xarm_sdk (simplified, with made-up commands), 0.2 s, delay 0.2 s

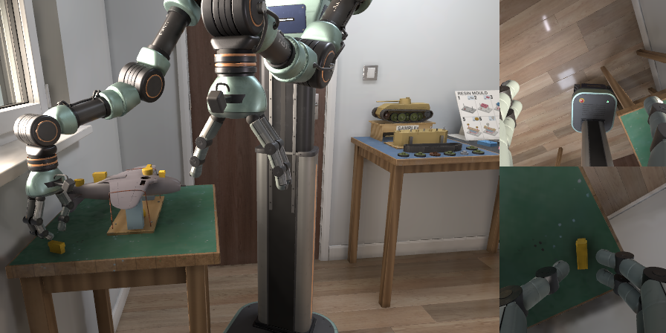R 539 -376 61, 0 0 -100, 100 3 0, 28, tips 0 -23 145, 12 22 147, -12 22 147. L 605 131 266, 0 0 -100, 0 -100 0, 126, tips 0 75 145, 12 -74 147, -12 -74 147. Base. Camera 1111 357 428, -89 -36 -26, -37 93 -1
right.set_servo_cartesian([539.1, -375.8, 61.3, 179.8, 0.1, 91.5])
right.set_gripper_position(188)
right.move_thumb(0.0, -23.0, 145.5)
right.move_index(11.5, 21.9, 146.5)
right.move_middle(-11.5, 22.0, 146.7)
left.set_servo_cartesian([605.3, 131.0, 266.1, -179.9, 0.1, 0.0])
left.set_gripper_position(850)
left.move_thumb(0.0, 75.1, 145.4)
left.move_index(11.5, -74.1, 146.5)
left.move_middle(-11.5, -74.1, 146.5)
base.move(0.0, 0.0, 0.0)

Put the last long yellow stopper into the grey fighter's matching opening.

right.set_servo_cartesian([538.8, -375.8, 31.4, 179.8, 0.1, 91.5])
right.set_gripper_position(119)
right.move_thumb(0.0, -18.0, 145.5)
right.move_index(11.5, 16.9, 146.5)
right.move_middle(-11.5, 17.0, 146.7)
left.set_servo_cartesian([605.2, 131.1, 266.2, -179.9, 0.1, 0.0])
base.move(0.2, -0.2, 0.0)
